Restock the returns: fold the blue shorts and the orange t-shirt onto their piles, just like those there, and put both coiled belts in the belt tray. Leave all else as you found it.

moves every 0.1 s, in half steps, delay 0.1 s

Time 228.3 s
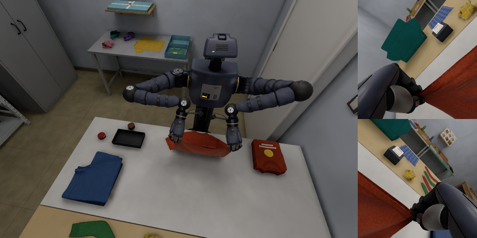C551 R502704379483597485484482403000t514545624i523553626m504545623r487547621l472549609e435662431 L577705367522595479517517597000t515460625i521449626m503453625r488453622l472451609e642623397

hold
hold
hold
hold
hold
hold
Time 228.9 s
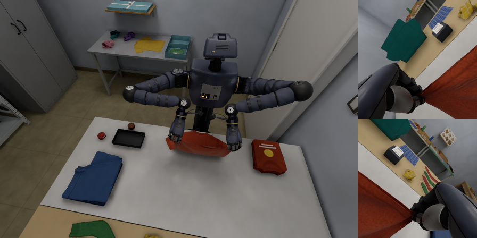C551 R502704380483597485484482403000t514545624i523553626m504545623r487547621l472549609e435662430 L577704367522595479517517597000t515460625i521449626m503453625r488453622l472451609e641623397

hold
Re500504500 L500498500e505506506
R500498500e501510502 L500498500e508510511
Re501512502 Le508512514
Re501512502 Le509514516
Re501516502 Le510520517
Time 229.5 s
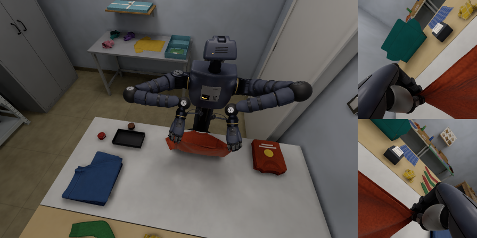C551 R502704379483597485484482403000t514545624i523553626m504545623r487547621l472549609e435663431 L577704367522595479517517597000t515460625i521449626m503453625r488453622l472451609e643625399

Re501518502 Le512522519
Re501518502 Le512524519
Re502520503 Le512526519
Re504520502 Le512528519
Re504520502 Le510528520
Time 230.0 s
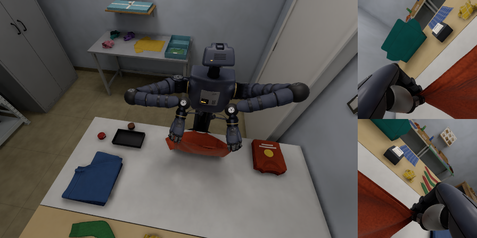C551 R502704380483597485484482403000t514545624i523553626m504545623r487547621l472549609e436668431 L577704367522595479517517597000t515460625i521449626m503453625r488453622l472451609e646632403

Re504520502 Le509528518
Re504520502 Le509526516
R500500500e503518500 Le507522512
Re503514500 Le504520509
Re503510500 L500502500e503516508
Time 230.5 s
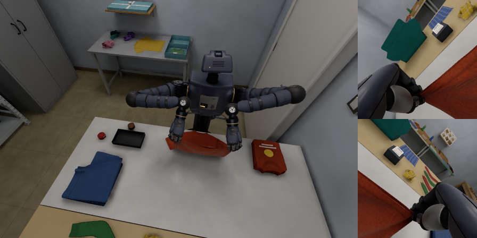C551 R502704380483597485484482403000t514545624i523553626m504545623r487547621l472549609e437674432 L577704367522595479517517597000t515460625i521449626m503453625r488453622l472451609e648639408

Le502510506
hold
hold
hold
hold
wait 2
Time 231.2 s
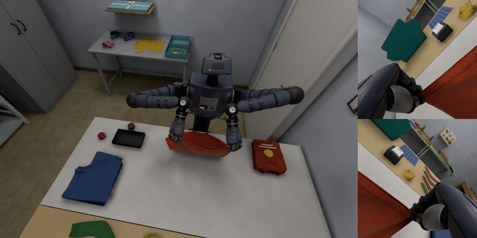C551 R502704380483597485484482403000t514545624i523553626m504545623r487547621l472549609e437675432 L577704367522595479517517597000t515460625i521449626m503453625r488453622l472451609e649641409

R500502500 L500502500
R498508494 L498508494
R496516485 L496516485
R495526474502500499500 L496524475
R495532466 L496530468503500500500
R494534465502500499500 L495534464
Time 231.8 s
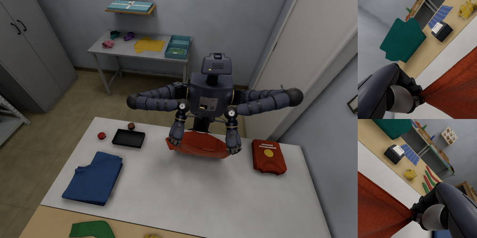C551 R501708375484598486484483403000t514545624i523553626m504545623r487547621l472549609e437678431 L576709363522595479517517597000t515460625i521449626m503453625r488453622l472451609e647643407

R495536466 L494534465
R495534466 L495534466
R494534465502500499500 L495534466501500502500
R494534465 L494534465
R494534465 L494534465e484516482
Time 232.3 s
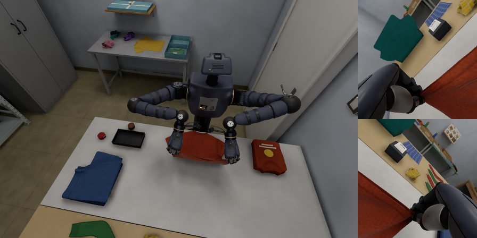C551 R500718366485598488483485403000t514545624i523553626m504545623r487547621l472549609e437683429 L574718353522596481517515597000t515460625i521449626m503453625r488453622l472451609e644648400

R493534468 L495534466503500500500e485514484
R493534468500500497500 L495534466
R494534465 L495534466
R494536465502500499500e504514492 L495534466501500502500
R495534466502500499500e506512491 L495534466
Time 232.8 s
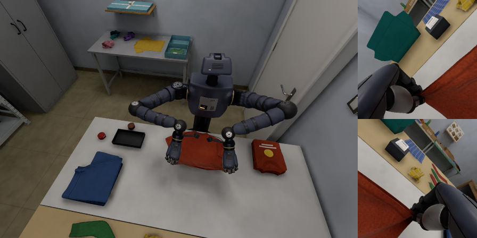C551 R498728356486598488483486402000t514545624i523553626m504545623r487547621l472549609e438689427 L573728344522596483517514598000t515460625i521449626m503453625r488453622l472451609e640653395

R495534466503500498500e507514490 L495534466503500500500
R495536466e509516488 L495534466503500500500
R493536468502500499500e508516491 L494536465
R495534466502500499500e508516491 L495536466501500502500e486526485
R495532466503500498500e510518487 L495534466504500502500
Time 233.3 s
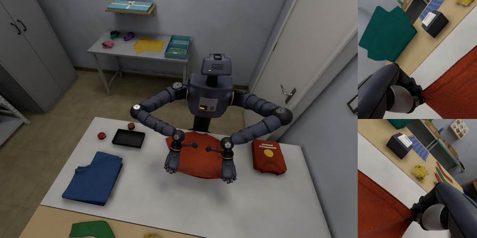C551 R496738347487599491483489402000t514545624i523553626m504545623r487547621l472549609e440693424 L571738334521597485516511598000t515460625i521449626m503453625r488453622l472451609e636660390

R495532466e510516487 L495532466
R493538468502500499500e512516489 L495538466503502500500e493542480
R494534465500500497500 L494534465e498550481
R494534465500500497500 L496534465502500503500
R494534465503500498500 L496532465504500502500
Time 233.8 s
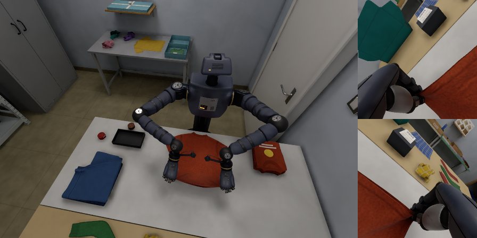C551 R495747338489599493483491402000t514545624i523553626m504545623r487547621l472549609e443697420 L569747325520597488517508598000t515460625i521449626m503453625r488453622l472451609e633669385

R494532465 L494532465
R494532465502500499500 L492532463501500502500
R495532464502500499500 L494532462501500502500
R495532464502500499500 L495532464502500503500
R492530463502500499500 L494532465502500503500
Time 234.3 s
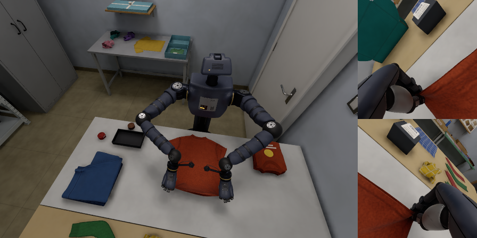C551 R493756328491600496483494402000t514545624i523553626m504545623r487547621l472549609e448702416 L568756315519598491517506598000t515460625i521449626m503453625r488453622l472451609e629677381

R492530463e524512482 L495530464501500502500
R494530462500500497500e526506481 L494530462501500502500
R494530462e529510478 L494528462502500503500
R493528460502500499500e530518483 L494528462504500502500
R493526460504500499500e538516477 L494528459503500500500
